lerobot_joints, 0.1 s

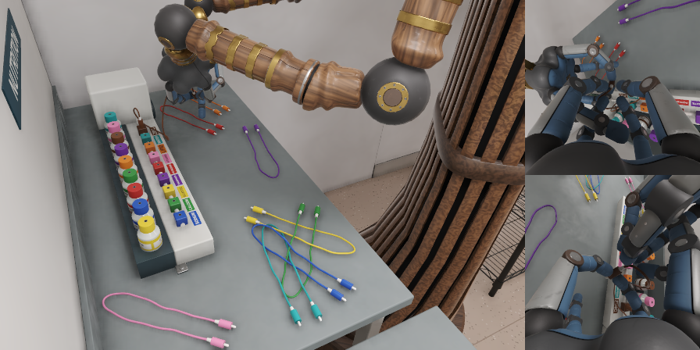R joints 23 29 -58 67 74 -75 5, 628 90 1040, -19 74 -64, 97 25 0, 6, tips 0 -12 161, 121 0 175, 0 13 161, -116 0 177. L joints 77 16 -84 101 50 -81 -13, 620 118 1085, 21 -60 -77, -85 27 -45, 27, tips 0 24 179, 24 0 179, 0 -24 179, -24 0 179. Torso joints 708. Base. Camera 219 988 1562, 19 -75 -63, -97 -24 1
{"right_j1.pos": 22.7, "right_j2.pos": 29.1, "right_j3.pos": -57.7, "right_j4.pos": 66.8, "right_j5.pos": 74.4, "right_j6.pos": -75.0, "right_j7.pos": 4.7, "right_grip.pos": 3, "right_thumb_x.pos": 0.0, "right_thumb_y.pos": -12.5, "right_thumb_z.pos": 160.7, "right_index_x.pos": 120.5, "right_index_y.pos": -0.2, "right_index_z.pos": 175.4, "right_middle_x.pos": -0.1, "right_middle_y.pos": 13.5, "right_middle_z.pos": 160.7, "right_ring_x.pos": -115.9, "right_ring_y.pos": -0.5, "right_ring_z.pos": 177.4, "left_j1.pos": 76.8, "left_j2.pos": 15.8, "left_j3.pos": -84.4, "left_j4.pos": 101.1, "left_j5.pos": 50.0, "left_j6.pos": -81.0, "left_j7.pos": -13.1, "left_grip.pos": 14, "left_thumb_x.pos": 0.0, "left_thumb_y.pos": 23.5, "left_thumb_z.pos": 179.1, "left_index_x.pos": 23.9, "left_index_y.pos": -0.2, "left_index_z.pos": 179.0, "left_middle_x.pos": -0.2, "left_middle_y.pos": -23.5, "left_middle_z.pos": 178.9, "left_ring_x.pos": -24.1, "left_ring_y.pos": -0.3, "left_ring_z.pos": 178.7, "t1.pos": 708.1, "forward.pos": 0.0, "left.pos": 0.0, "turn_left.pos": 0.0}

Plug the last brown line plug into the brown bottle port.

{"right_j1.pos": 22.6, "right_j2.pos": 29.1, "right_j3.pos": -57.7, "right_j4.pos": 66.7, "right_j5.pos": 74.4, "right_j6.pos": -74.9, "right_j7.pos": 4.7, "right_grip.pos": 0, "right_thumb_x.pos": 0.0, "right_thumb_y.pos": 4.2, "right_thumb_z.pos": 146.5, "right_index_x.pos": 120.2, "right_index_y.pos": -0.2, "right_index_z.pos": 175.6, "right_middle_x.pos": 0.0, "right_middle_y.pos": -11.3, "right_middle_z.pos": 139.2, "right_ring_x.pos": -115.9, "right_ring_y.pos": -0.4, "right_ring_z.pos": 177.4, "left_j1.pos": 72.6, "left_j2.pos": 17.8, "left_j3.pos": -82.0, "left_j4.pos": 98.5, "left_j5.pos": 53.0, "left_j6.pos": -80.4, "left_j7.pos": -13.1, "left_grip.pos": 15, "left_thumb_x.pos": 0.0, "left_thumb_y.pos": 23.5, "left_thumb_z.pos": 179.1, "left_index_x.pos": 24.0, "left_index_y.pos": -0.2, "left_index_z.pos": 179.3, "left_middle_x.pos": 1.2, "left_middle_y.pos": -25.5, "left_middle_z.pos": 179.6, "left_ring_x.pos": -23.6, "left_ring_y.pos": -0.3, "left_ring_z.pos": 178.4, "t1.pos": 708.1, "forward.pos": 0.1, "left.pos": 0.1, "turn_left.pos": 0.0}
